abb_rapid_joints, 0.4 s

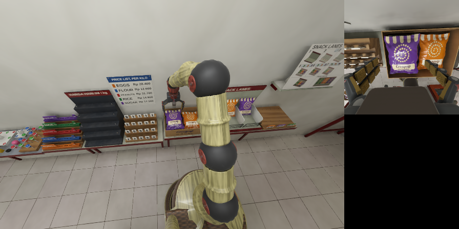R joints -11 36 -4 101 0 47 11, 645 116 1061, 1 0 -100, 0 -100 0, 132. Torso joints 306. Base. Head -6 53. Camera 54 186 1789, 60 -6 -80, -10 -100 0
MoveAbsJ [-10.7,35.7,-4.4,100.9,-0.1,47.2,11.0], vmax, fine, tool0;
g_MoveTo 131.8;
Set_torso [305.7];
Set_base [0.0,0.0,0.0];
Set_head [-5.7,52.8];

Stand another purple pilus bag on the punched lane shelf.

MoveAbsJ [-9.7,42.8,-4.4,93.5,1.8,55.7,7.4], vmax, fine, tool0;
Set_base [-0.1,0.2,0.0];
